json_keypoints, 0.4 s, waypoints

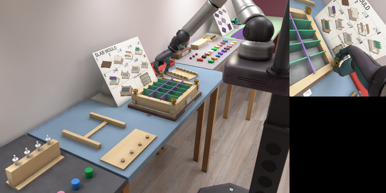R 570 -145 950, 0 0 -100, 82 57 0, 18, tips 15 29 124, 24 63 125, 6 62 125, -10 42 56, -22 42 51. Base. Camera -125 1206 1524, 46 -77 -44, -86 -52 1
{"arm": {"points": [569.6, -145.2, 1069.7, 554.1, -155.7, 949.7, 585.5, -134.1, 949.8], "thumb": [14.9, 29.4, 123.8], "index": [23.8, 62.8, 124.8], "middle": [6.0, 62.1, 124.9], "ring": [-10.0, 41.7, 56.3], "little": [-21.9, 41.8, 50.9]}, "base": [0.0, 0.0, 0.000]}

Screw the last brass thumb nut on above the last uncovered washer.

{"arm": {"points": [569.2, -145.6, 1071.0, 560.0, -141.2, 950.8, 581.4, -149.8, 951.1], "thumb": [17.0, 49.5, 117.8], "index": [22.2, 53.8, 121.9], "middle": [5.8, 54.8, 121.9], "ring": [-10.0, 42.7, 55.7], "little": [-21.5, 41.9, 50.7]}, "base": [0.0, -0.1, 0.000]}
